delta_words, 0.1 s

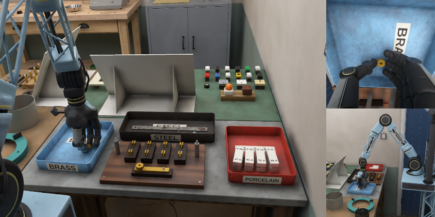R -322 676 940, 0 100 0, 18 0 98, 20, tips 0 -21 176, 30 16 177, 0 22 179, -30 17 177. Camera 686, -3 50 87, 100 6 0

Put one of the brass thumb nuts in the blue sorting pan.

R up 1 close 2t500500500i500499500r500500500
